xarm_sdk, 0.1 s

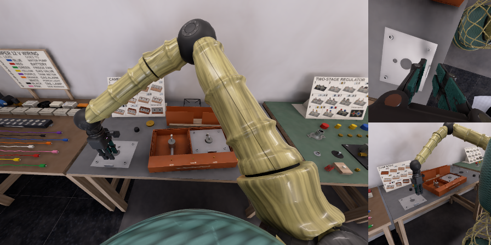R 617 208 119, 0 0 -100, -94 33 0, 26. Base. Head -18 43. Camera 129 -26 693, 70 -23 -68, -31 -95 0
arm.set_servo_cartesian([617.0, 208.3, 119.3, -180.0, 0.0, -109.4])
arm.set_gripper_position(197)
base.move(0.0, 0.0, 0.0)
head.move(-17.9, 42.6)

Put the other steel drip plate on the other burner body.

arm.set_servo_cartesian([624.0, 240.9, 85.0, -179.9, 0.1, -110.2])
